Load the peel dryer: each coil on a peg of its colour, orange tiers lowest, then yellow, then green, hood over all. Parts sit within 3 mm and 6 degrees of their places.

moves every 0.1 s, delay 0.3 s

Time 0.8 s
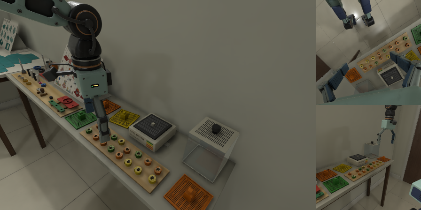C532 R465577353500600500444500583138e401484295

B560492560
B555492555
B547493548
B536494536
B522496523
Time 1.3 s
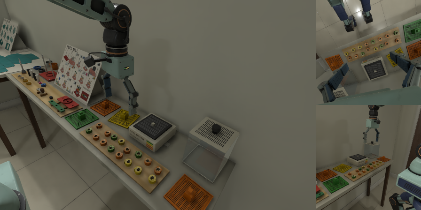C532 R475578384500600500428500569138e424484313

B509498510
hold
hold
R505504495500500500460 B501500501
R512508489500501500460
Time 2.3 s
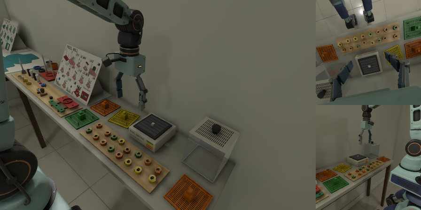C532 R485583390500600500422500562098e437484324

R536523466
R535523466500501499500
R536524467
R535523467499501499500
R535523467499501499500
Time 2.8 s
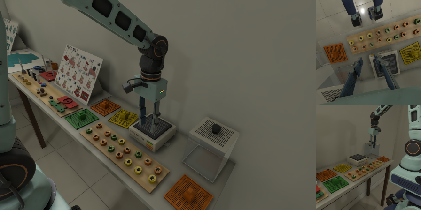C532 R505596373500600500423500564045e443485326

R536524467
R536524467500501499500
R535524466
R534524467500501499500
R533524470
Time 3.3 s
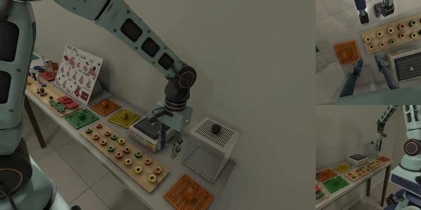C532 R524609355500600500424500565045e457489329

R531523472500501499500
R522518479
R513513486499501500500
R506506494
R502502499500500499500
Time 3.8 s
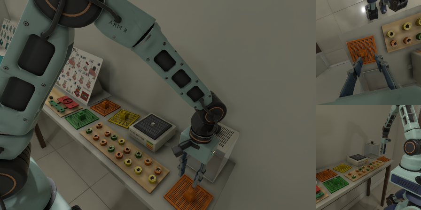C532 R540621340500600501425500566045e472497330

hold
hold
R500500500
hold
hold
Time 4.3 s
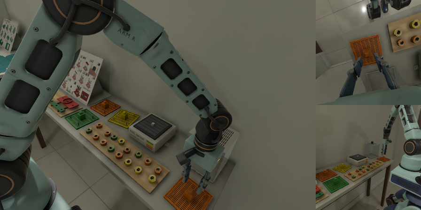C532 R542623339501600500425500566045e474498330

R499509497500501500500
R498519494500502501500
R498524495
R500522498
R500517500
R500510500
hold
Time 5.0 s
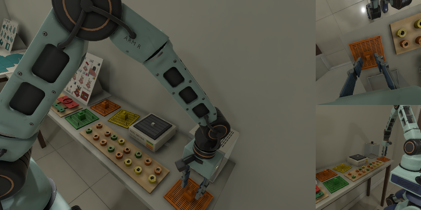C532 R542629337500600500426499568045e477500330

hold
R500500500500500500479
hold
hold
hold
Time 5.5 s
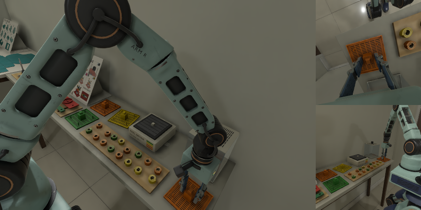C532 R542634337500600500426500568045e480503331

hold
hold
R500499500500500500492
hold
hold
hold
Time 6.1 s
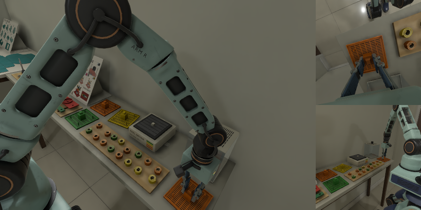C532 R542634337500600500426500568029e480503331

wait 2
R499492500
R496483502
R486476510
R474473520500499500500
R468472528
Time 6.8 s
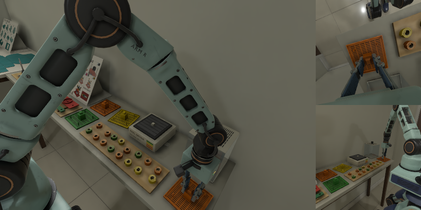C532 R541632337500600500426500568029e478501330

R466474533
R468478537500499501500
R469479540500498501500
R472482543500498501500
R474485545
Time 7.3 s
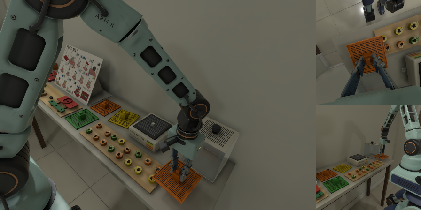C532 R528619348501600500426501567029e463493331

R476487549501499500500
R479489550501498500500
R483492551
R487496552500499500500
R490499554500498500500
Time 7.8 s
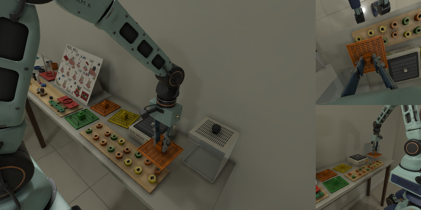C532 R513610371500600500424501565029e452489333

R493502553
R497505552501499500500
R500508547501499500500
R502509535
R502508523501499499500
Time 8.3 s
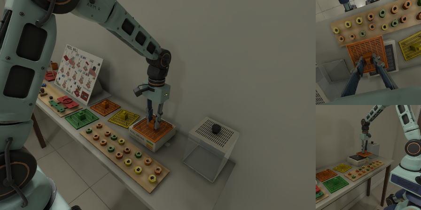C532 R506608400500600499422501563029e453494346

R501504510
hold
R501500499501500500500
hold
hold
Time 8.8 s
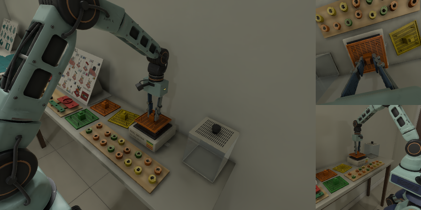C532 R506612416501600499421501562029e457501356

R500499500
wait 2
R500499497
R500500494500501501500
R500503494
R500507498
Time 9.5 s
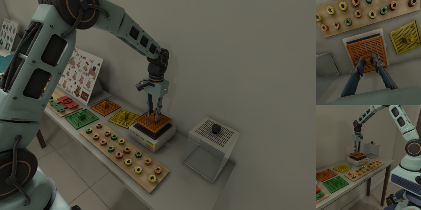C532 R506612416501600500421500562029e457501356

R500510500
R500510500
R500508499
R500506500
R500504500
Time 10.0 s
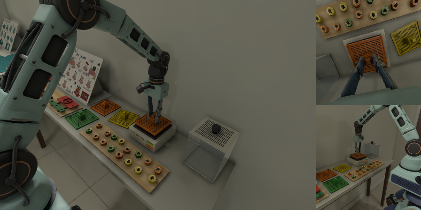C532 R506615414500600500422500562029e458502356

hold
hold
R500500500500500500510
hold
hold
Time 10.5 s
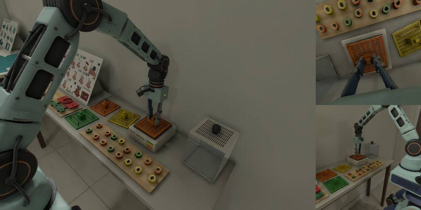C532 R506617414500600500422500562029e458502357

hold
R500498500
R500492500
R499485499
R495479495
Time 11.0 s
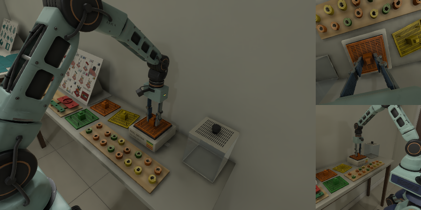C532 R506617414500600500422500562039e458502357

R490476489
R480481478
R472491469
R469504464
R469514464
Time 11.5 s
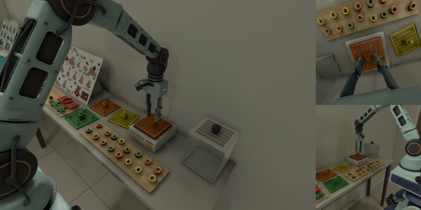C532 R503608411500600500422500562039e453496349

R470524466
R472530469
R477533473
R481532477
R487526485
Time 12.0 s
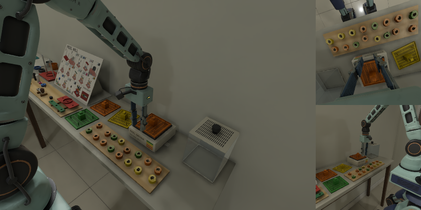C532 R489612394500600500422500562039e445489339

R493518491
R497509496
R499503499
hold
hold
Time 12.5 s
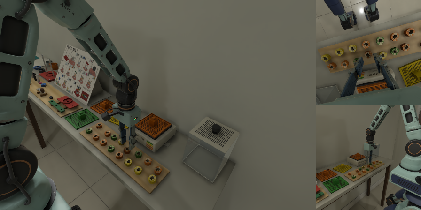C532 R480627384500600500422500562039e446490340

hold
R500504500
R500509499
R500512499
R500512500
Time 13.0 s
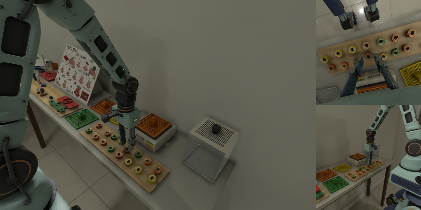C532 R480628383500600500422500562039e446490340

R500509500
R499505500
hold
hold
R500500500500500500489
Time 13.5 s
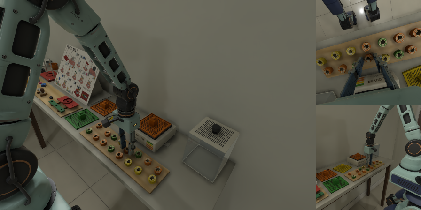C532 R480634383500600500422500562039e448492344

hold
hold
hold
hold
R500500500500500500496
hold
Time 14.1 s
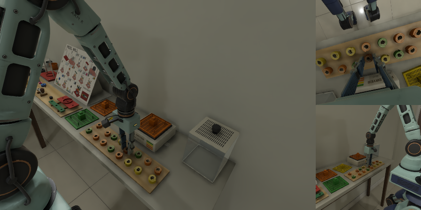C532 R479634383500600500422500562031e448492344

hold
R500493500
R500485501
R503474507
R506467514
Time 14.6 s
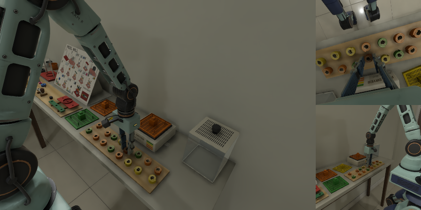C532 R479634383500600500422500562030e448492344

R510465523
R513468530
R516472537
R517479539
R517487539
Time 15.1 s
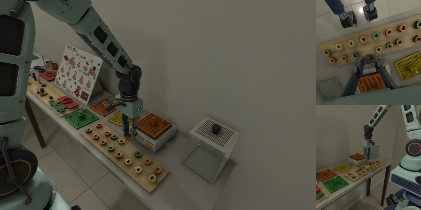C532 R482618391500600500422500562030e444489339

R515494536
R511501527
R507505516
R504504507
hold
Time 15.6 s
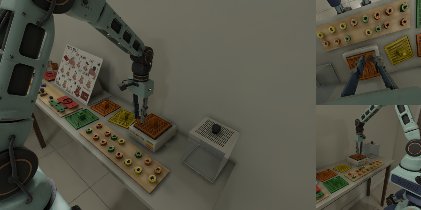C532 R491610410499600499422500562030e448494348

hold
hold
hold
R500505499
R500510498501500499500
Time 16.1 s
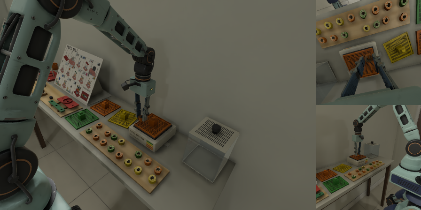C532 R492611413500600500422500562030e450496351

R500513498e498502505
R500514499
R500512500
R500509500
hold
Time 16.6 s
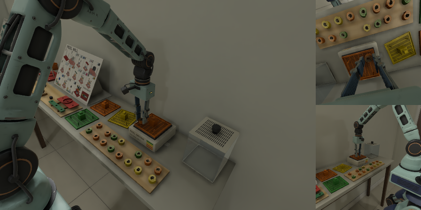C532 R492615412500600501422500562030e450496352

hold
R500500500
hold
R500500500500500500510
R500500500500500500508
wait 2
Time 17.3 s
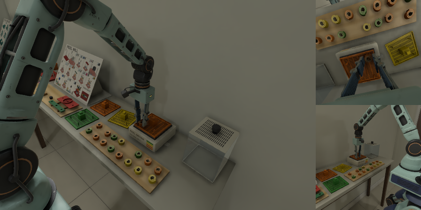C532 R492618413500600501422500562030e450498354

hold
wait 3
R500499500
R500493500
R500486498
R502481490
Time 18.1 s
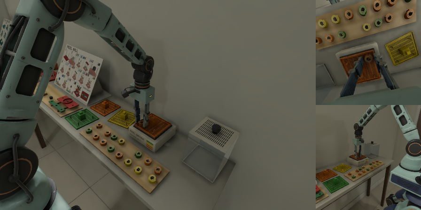C532 R492618413500600501422500562039e450498354

R505483480
R508490468
R510499459
R511508455
R512514455
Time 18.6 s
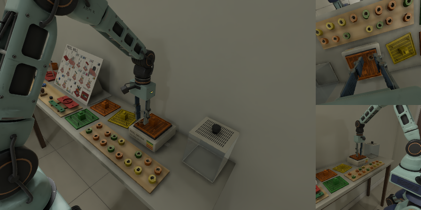C532 R494611407501600501422500562039e448493346

R511519457
R510522458
R509524462499500500500
R508525467
R506521477
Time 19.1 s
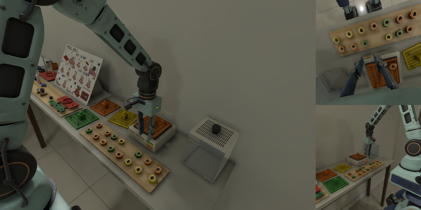C532 R499617385500600501422500562039e450490339

R503514487
R501507494
hold
R500500500
hold
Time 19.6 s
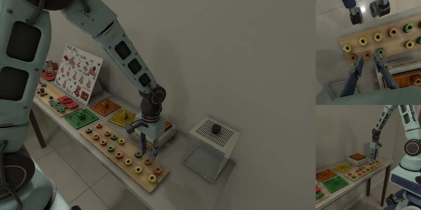C532 R503628370500600501422500562039e456492338

hold
R500504499
R500509499
R500512500
R500511500
R500508500
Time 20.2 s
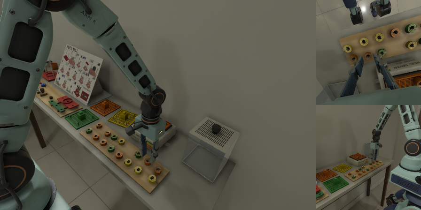C532 R503629370500600501422500562039e456492338

R500504500
R500502500
hold
hold
R499500500500500501489
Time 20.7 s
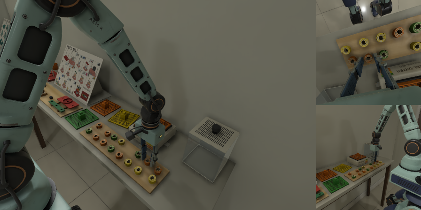C532 R503634370500600501422500562038e459494341

hold
hold
hold
hold
hold
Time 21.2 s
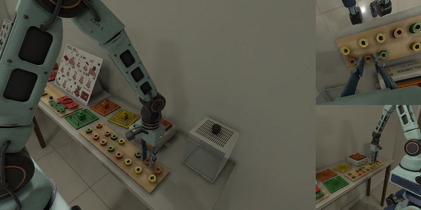C532 R503634370499600501422499562030e459494341

R500492501
R502483503
R508472510
R515465520
R519463529
R521466535
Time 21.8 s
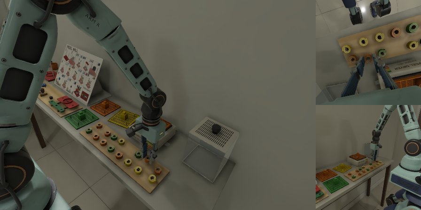C532 R503629371499600501422499562030e457493339

R521472539
R520476543
R518483546
R516489549
R513498549
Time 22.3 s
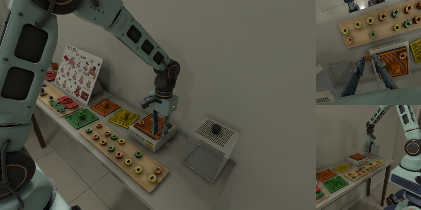C532 R514611388499600500422499562030e456493341

R510506544
R505510533
R502510520
R501506509
hold
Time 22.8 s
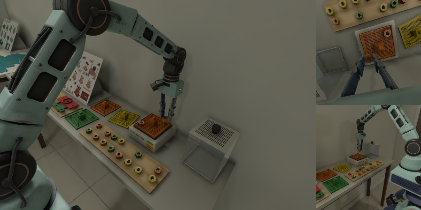C532 R521609413499600500422499562030e463504355

hold
hold
hold
R500505499
R500510498
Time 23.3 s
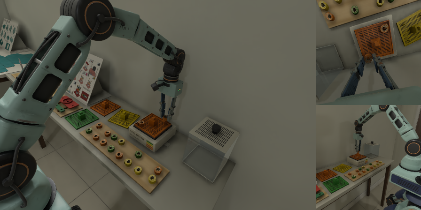C532 R521611416499600500422499562030e464507359

R500514499
R500515500
R499513500
R500508499
R500504500
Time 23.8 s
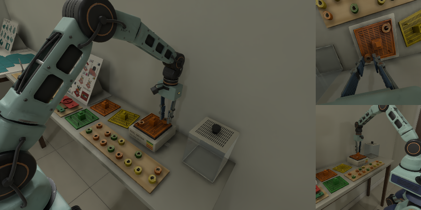C532 R521615416499600500422499562030e465508359

hold
hold
hold
R500500499500500499508
hold
R500500500500500500500
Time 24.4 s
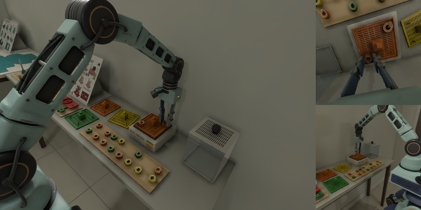C532 R521618416499600501422499562030e466509360

hold
R500499500
R500492500
R499483500
R496472498
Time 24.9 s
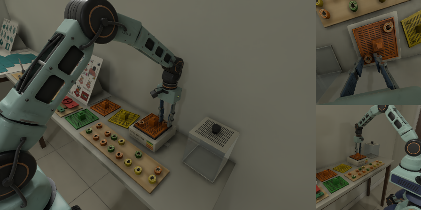C532 R521618416500600501422500562038e466509360

R492466495
R483469487
R474480479
R467494473
R463505469
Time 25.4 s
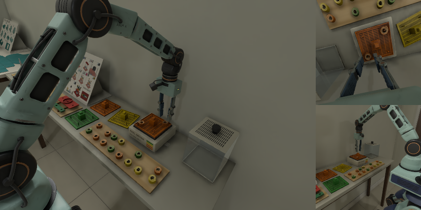C532 R519608415500600501422500562038e462504356

R462514469
R461519469
R463522471
R464524471
R464526471
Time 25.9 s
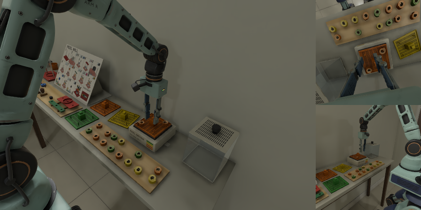C532 R500607398501600501422500562038e448491341

R465526472
R468526474
R471525476
R478520483
R487514489
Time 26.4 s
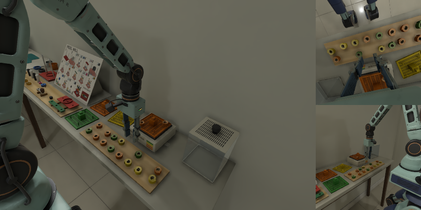C532 R482619384501600501422500562038e443487335

R494507495
hold
R500500500
hold
hold
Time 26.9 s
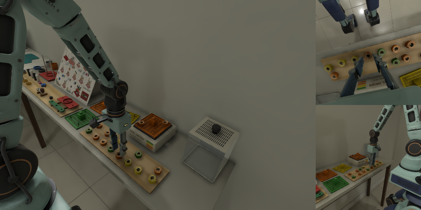C532 R472629376500600500422500562038e442487335

hold
R500504500
R500509499
R500512499
R500511499
R500508500
R500504500
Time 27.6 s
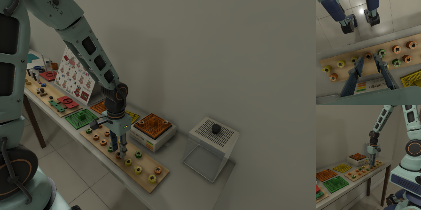C532 R472631376500600500422500562038e443488337

hold
hold
R500500500500500500489
hold
hold
hold
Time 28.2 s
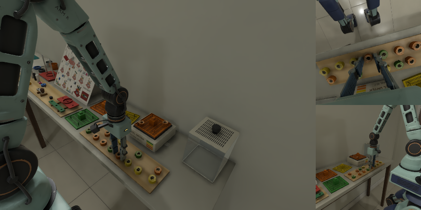C532 R472634376500600500422500562038e445489340

hold
R500500500500500500496
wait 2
R501492501
R504482503
R514475510
R527472518
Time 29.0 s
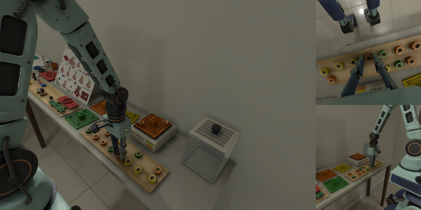C532 R472634376500600500422500562031e445489340

R536471524
R540473527
R542476528
R542478528
R540482527
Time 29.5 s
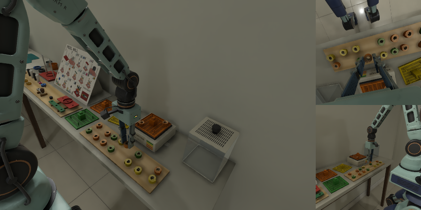C532 R484619384500600500422500562031e445488337

R537487525
R527496518
R516504511
R507505505
hold
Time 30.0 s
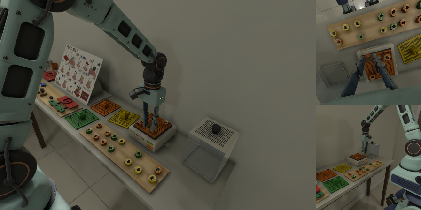C532 R504610397499600500422500562031e453493344

hold
hold
R500500500
hold
hold
